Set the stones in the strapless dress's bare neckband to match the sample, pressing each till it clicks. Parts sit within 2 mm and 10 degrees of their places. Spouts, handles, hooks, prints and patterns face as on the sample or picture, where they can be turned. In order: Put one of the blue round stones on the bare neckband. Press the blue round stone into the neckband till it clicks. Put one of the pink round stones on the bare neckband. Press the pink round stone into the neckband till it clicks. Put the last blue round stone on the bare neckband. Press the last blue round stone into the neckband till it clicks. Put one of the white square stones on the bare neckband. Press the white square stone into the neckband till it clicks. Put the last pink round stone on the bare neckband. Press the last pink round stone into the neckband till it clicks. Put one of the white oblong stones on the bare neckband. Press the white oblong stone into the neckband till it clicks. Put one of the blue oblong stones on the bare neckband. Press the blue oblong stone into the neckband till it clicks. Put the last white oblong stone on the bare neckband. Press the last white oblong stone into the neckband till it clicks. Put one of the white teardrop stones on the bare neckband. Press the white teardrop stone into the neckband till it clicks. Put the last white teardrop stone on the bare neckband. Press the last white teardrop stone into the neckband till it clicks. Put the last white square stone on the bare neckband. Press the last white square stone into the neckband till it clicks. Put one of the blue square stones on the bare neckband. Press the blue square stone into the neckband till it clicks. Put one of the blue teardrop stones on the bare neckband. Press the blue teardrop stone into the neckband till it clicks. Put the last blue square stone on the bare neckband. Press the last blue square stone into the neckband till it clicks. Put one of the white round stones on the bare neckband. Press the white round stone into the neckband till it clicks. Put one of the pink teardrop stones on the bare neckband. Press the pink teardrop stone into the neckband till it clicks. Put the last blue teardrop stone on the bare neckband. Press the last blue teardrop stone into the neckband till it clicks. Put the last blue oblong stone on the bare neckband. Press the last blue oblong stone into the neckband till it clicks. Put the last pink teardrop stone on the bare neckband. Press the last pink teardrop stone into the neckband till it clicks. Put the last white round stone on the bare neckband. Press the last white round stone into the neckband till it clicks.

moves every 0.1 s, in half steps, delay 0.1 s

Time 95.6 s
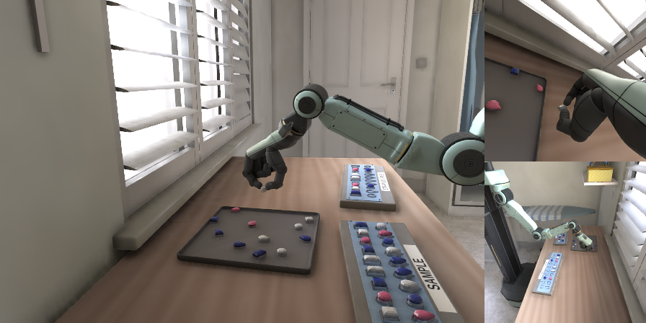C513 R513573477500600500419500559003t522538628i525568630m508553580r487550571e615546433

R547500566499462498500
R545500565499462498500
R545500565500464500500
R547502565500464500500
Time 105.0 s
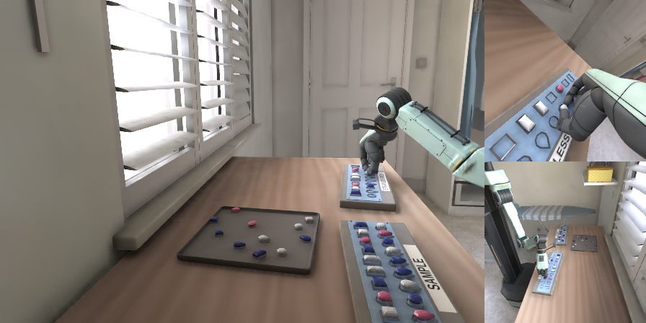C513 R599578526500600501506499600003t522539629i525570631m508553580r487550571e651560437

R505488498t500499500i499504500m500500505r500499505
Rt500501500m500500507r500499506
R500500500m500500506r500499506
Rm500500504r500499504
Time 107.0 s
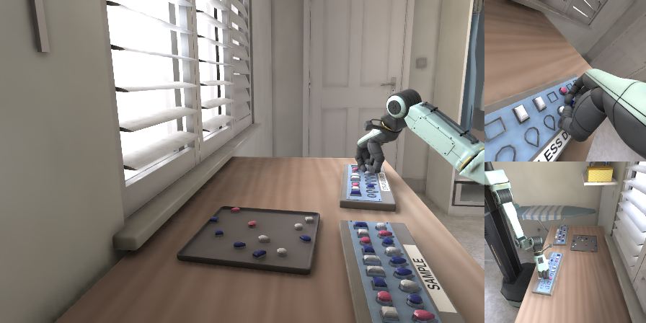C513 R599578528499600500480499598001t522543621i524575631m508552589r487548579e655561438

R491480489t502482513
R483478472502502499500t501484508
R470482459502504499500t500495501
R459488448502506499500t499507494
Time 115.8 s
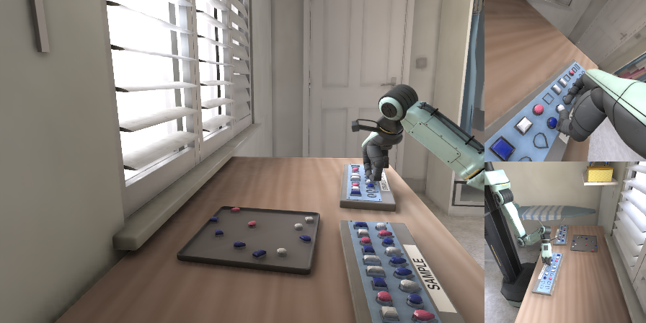C513 R592576500500600500510500599004t522539629i524573631m508552587r487549578e653563426

R500506524t500501500
R498520516m500500503r500500501
R501534502
R502546495t501501501
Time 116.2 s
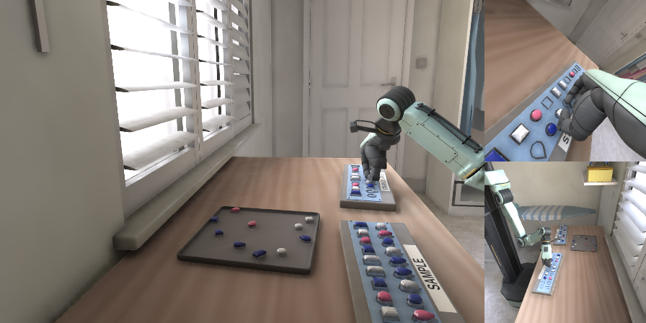C513 R592577503499600500510500600003t521540626i524573630m508552590r487548579e653563427

R500556496
R502552499
R502548504t502497508
Rt502496511
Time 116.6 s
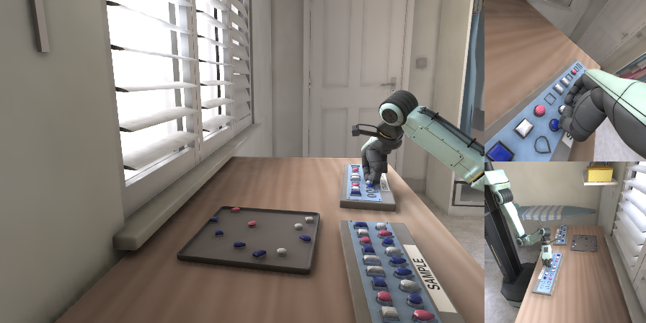C513 R592579501498600501510499600000t521544620i524573630m508552590r487548580e655563426

R502544505t502495512
R502540505t503490513i500504501
R502514505t503485515i499505500
R500488504t503483516
R492480493t502482514
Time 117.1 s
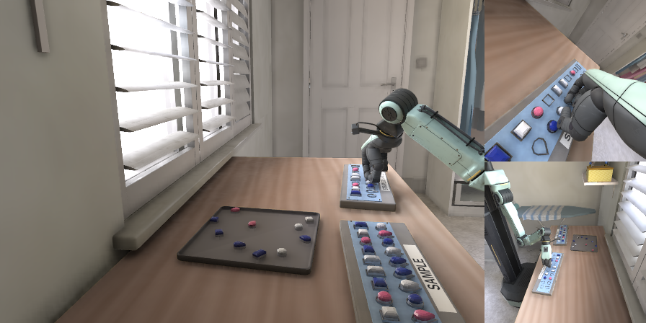C513 R592577503499600500510500599007t523539629i523577630m508552590r487548580e653563427

R481478478t502485508i500501500
R468482462501498497500t500495501
R455488450t498506494
R442496440500496500500t498509493
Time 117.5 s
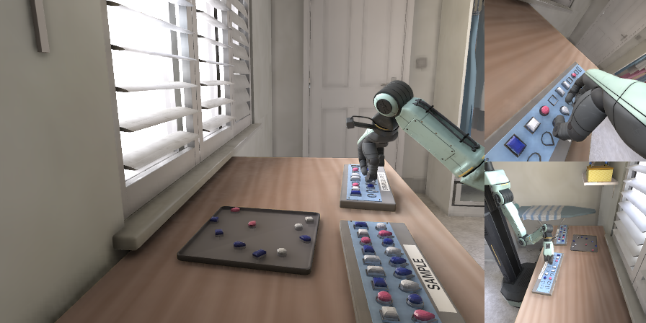C513 R587573496500600500509500600020t524526636i523578630m508552590r487548580e650562428

R431498430t499507494
R426498424498496501500
R426500424498496501500
R426500424498496501500
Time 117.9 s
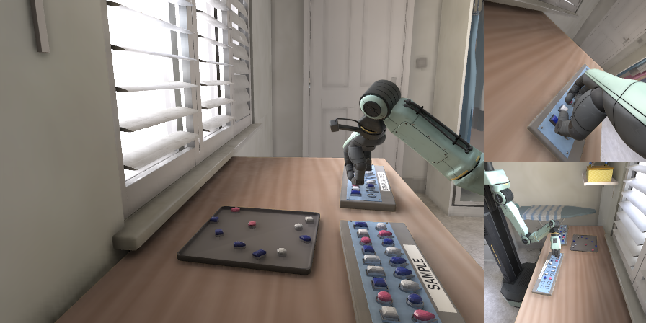C513 R572572481500600500507500600012t523534629i523578630m508552590r487548580e644561425

R429502425500496500500
R427504425498494501500
R426506424
R430508426498496501500
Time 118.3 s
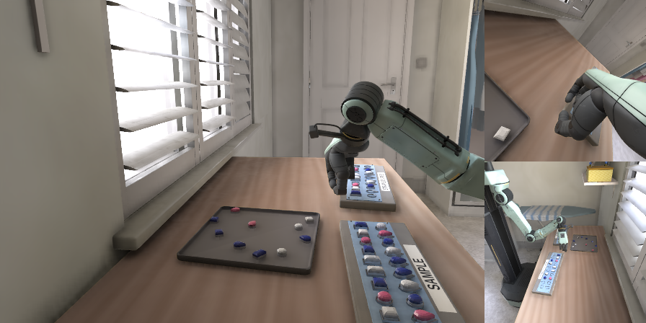C513 R556573464500600500503500600011t523534629i523578630m508552590r487548580e634558421

R434514431500496500500
R445518441498496501500
R455522454
R469528470499498503500
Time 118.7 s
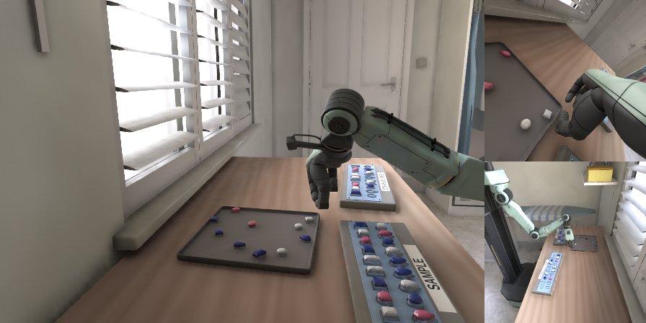C513 R542576449501600500501500600011t523534629i523578630m508552590r487548580e625554416

R480530480
R493520490
hold
hold
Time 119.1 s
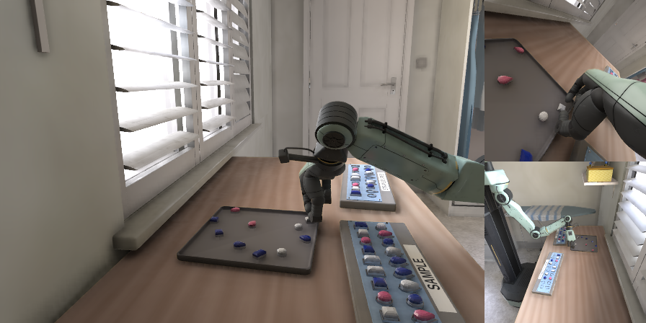C513 R538581446500600500501500600011t523534629i523578630m508552590r487548580e623553414

hold
R497506503i500497500
R494512505t500502500i501495500
R495512504
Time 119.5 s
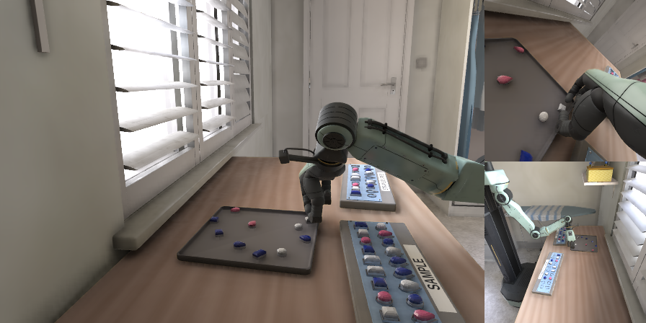C513 R538582446500600500500500600011t523535629i523577630m508552590r487548580e624553414

R498508501t500504500i501495500
Ri500495500
Ri500495500
Rt499503500i500495500
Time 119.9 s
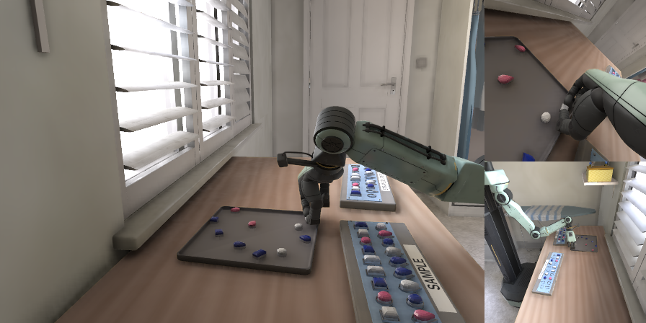C513 R538584446500600500501500600003t523539629i524570631m508552590r487548580e624553414

Rt500498500i500499500
Rt500501499i501498499m500500498r500500499
Ri501498498m500499496r500500496
Rt500503498i500496498
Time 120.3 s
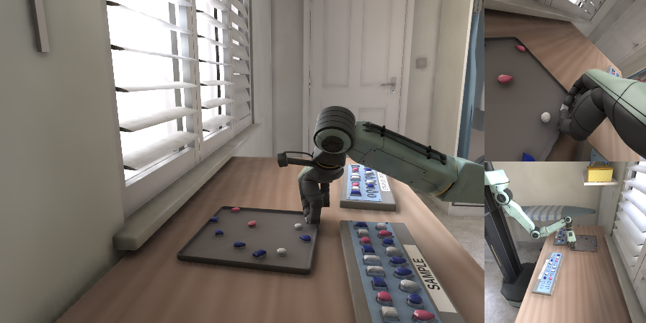C513 R538584446500600500500500600003t522538629i525569631m508552588r487548578e624553414

Rt500503499m500500496r500500496
R500494500m500500496r500500497
R500486500m500500496r500501497
R500482500m500500497r500501497
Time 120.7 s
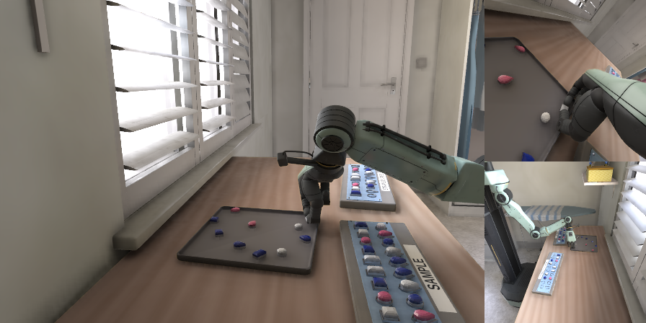C513 R538582446500600500500500600003t522538629i524568631m508552583r487549574e623553414

R501480502500498500500
R508474512500496500500m500501498r500501498
R513468525500492500500
R523470540499486498500
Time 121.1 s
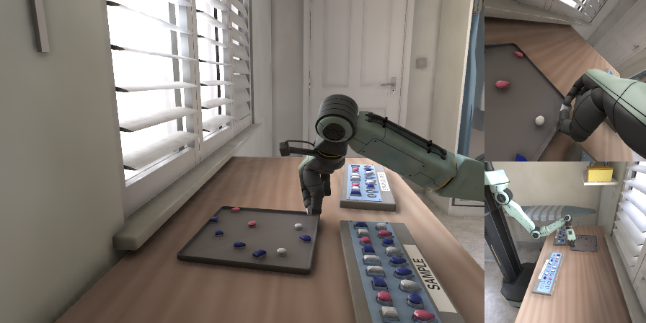C513 R539577448500600500498500600004t522537629i524568631m508552581r487550571e623553414

R532476556499480498500
R543484575500474500500
R551492589501470502500
R553496594500468500500
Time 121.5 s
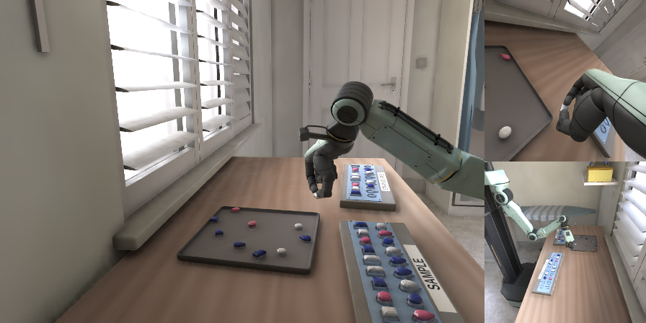C513 R546573462500600499481501598004t522537629i524568631m508553580r487550571e629556419

R553498594502466499500
R553500593503466501500
R553502593501468502500
R553500593500468500500
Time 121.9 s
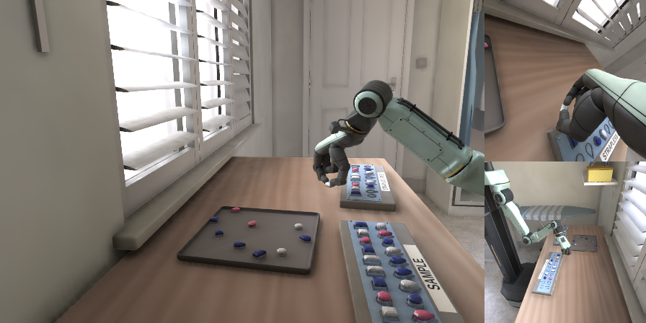C513 R558573483500600500456500590004t522538629i524568631m508553580r487550571e641560426

R553500593502468499500
R553500594503468501500
R553500594501468502500
R553500594500466500500
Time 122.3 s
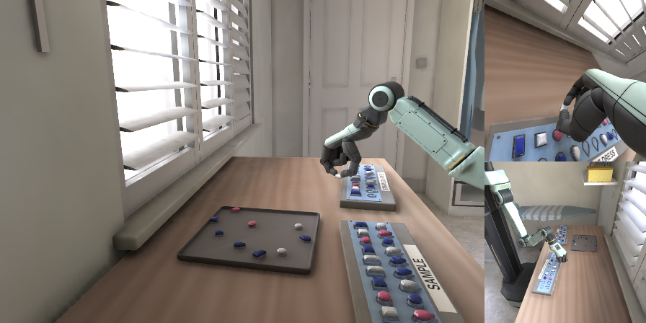C513 R570573504500600500435500576004t522538629i524568631m508553580r487550571e647560434

R553500594500466500500
R553500593500468500500
R553500593502468499500
R550500592502468499500
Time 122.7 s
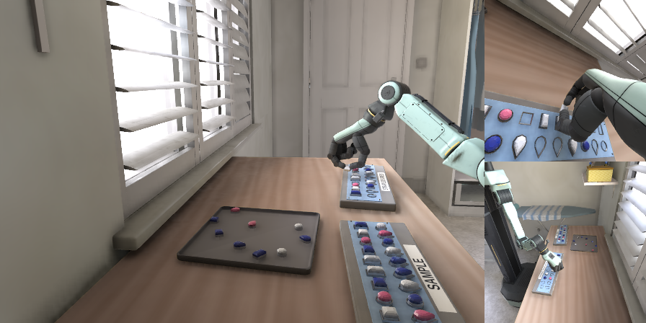C513 R582573525500600499418501557004t522538629i524568631m508553580r487550571e650557446

R548500586501470502500
R541502571501476502500
R532506556502482499500
R522512538502486499500
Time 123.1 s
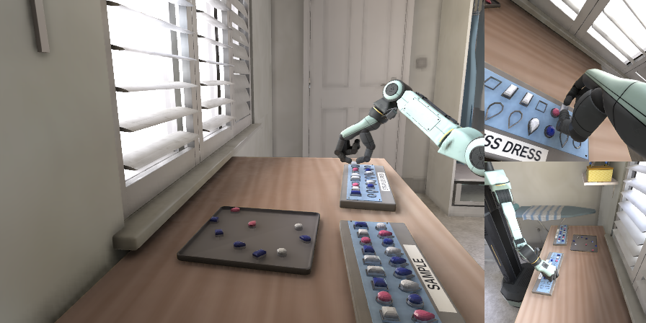C513 R592574543500600499407500537004t522538629i524568631m508553580r487550571e652550464

R513516525500492500500
R507514510500496500500
Rt501504498i501497499
hold
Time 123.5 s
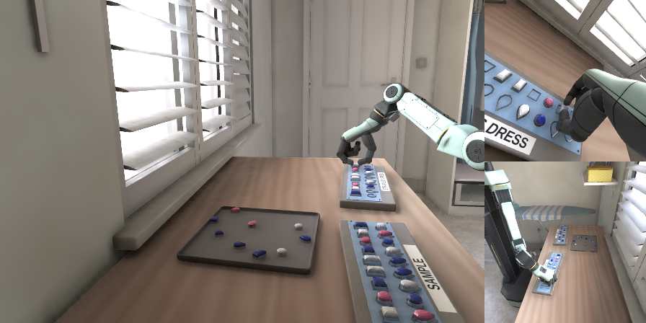C513 R594576547500600499406500533004t522538629i524568631m508553580r487550571e653548466

R500498500
hold
hold
R499508498t500502499i500499499
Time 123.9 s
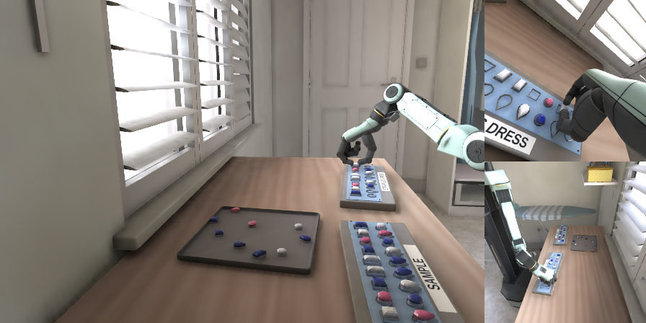C513 R594576547500600500406500533003t523538629i525568631m508553580r487550571e653548466

R499516498t500500501i500499500
Rt500499500i500501500
R500500500
R500490500t500498500i500502500
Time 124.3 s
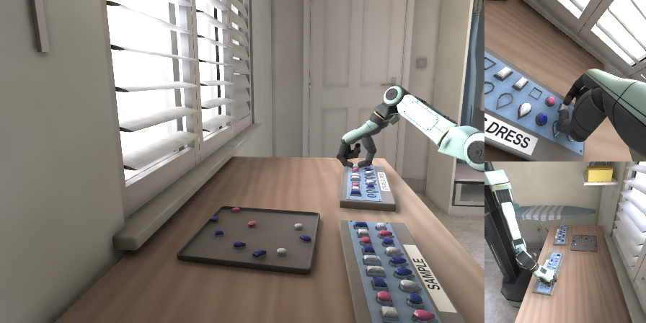C513 R594578547500600500406500533004t523537629i525569631m508553580r487550571e653549466

R500482500t500498500i500502500
Rt500499500i499504500m500500504r500499504
R502496499t500502500m500500507r500499506
Rt500503500m500500507r500499506
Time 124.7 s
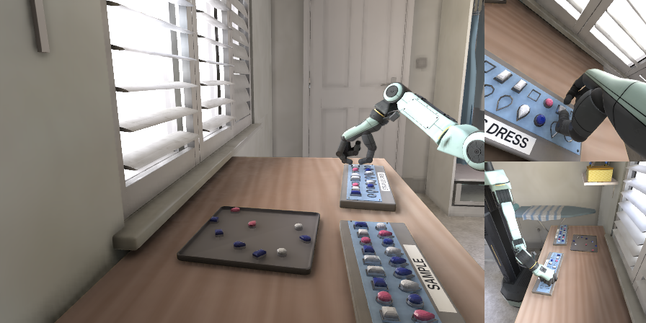C513 R594575547500600500406500533007t523536629i524572631m508552582r487549573e652548466

Rm500500505r500499505
R496500502
R485502505m500500502
R476506506r500500501
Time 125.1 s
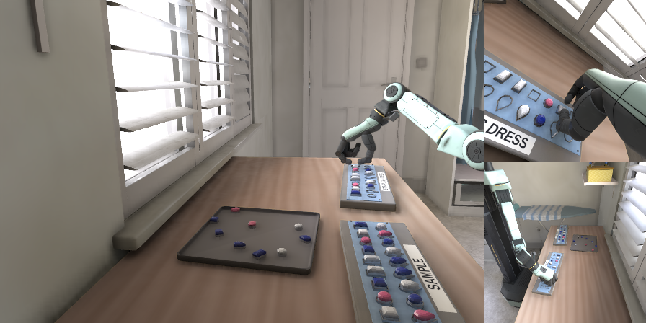C513 R593576547500600500406500533005t523539629i524574631m508552589r487548579e652548467

R485520505
R496534502
R505546496
R506554495
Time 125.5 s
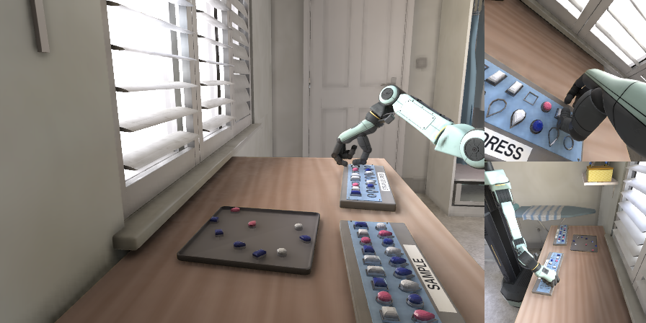C513 R591578548500600500406500533001t522543623i524574631m508552589r487548580e651548467

R503552497
Rt499493509
Rt499492511
Rt499490512
R499542498t499487514i500502500
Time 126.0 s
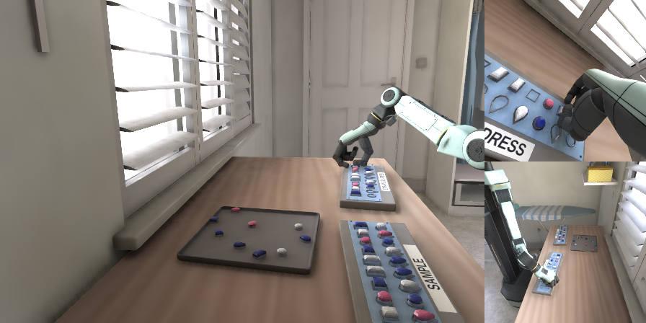C513 R592579548500600501406499533000t523544620i524574631m508552589r487548580e652548466

R499516498t499485514
R497490497t499483515
R491482491t499482512
R486480478t499484508
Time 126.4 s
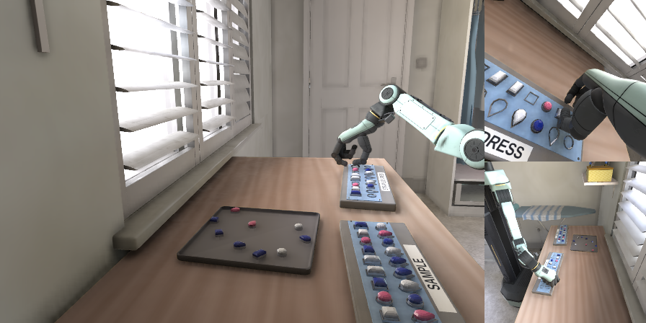C513 R590576548501600500406501533007t522537631i524575631m508552589r487548580e650547467

R471484465
R452488458t501502497
R436496446500498500500t501510493
R425498435t501511493
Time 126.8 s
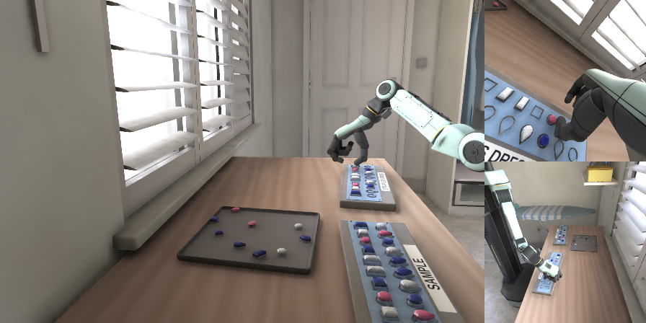C513 R584573541500600500406500533019t521525636i524575631m508552589r487548580e648549464

R420498431500498500500
R420500431500498500500t500504498
R421502432500498500500
R421500432501498502500
